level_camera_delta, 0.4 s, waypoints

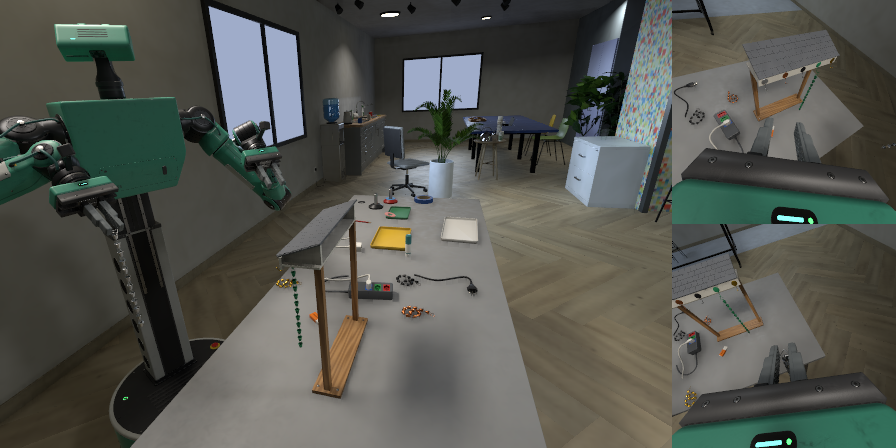R -481 235 673, 68 62 -39, -50 0 -87, 13. L -193 233 998, 46 61 -64, -81 0 -58, 32. Base. Camera 1433, -2 35 94, 100 5 0

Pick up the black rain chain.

R500500499500500500494 L500500499 B501607423
